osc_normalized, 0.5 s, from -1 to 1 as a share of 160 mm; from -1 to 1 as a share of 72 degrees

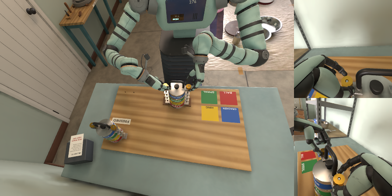R 453 -75 182, -37 43 -82, 77 64 -1, 14, tips 11 21 104, 19 58 106, 5 37 58. L 450 41 183, 30 -50 -81, -85 -53 1, 14, tips 14 -21 104, 16 -61 106, 5 -36 57. Base. Camera 835 16 775, -44 -25 -86, -17 97 -19

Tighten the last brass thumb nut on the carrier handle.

[-0.002, 0.000, 0.006, 0.000, 0.003, 0.016, 0.56, 0.011, -0.017, 0.007, -0.018, 0.011, 0.000, 0.000, 0.000, 0.020, -0.005, 0.001, 0.006, -0.002, -0.005, 0.016, 0.55, -0.001, 0.007, 0.000, -0.013, -0.004, 0.000, 0.000, 0.001, 0.025, 0.000, 0.000, 0.000]
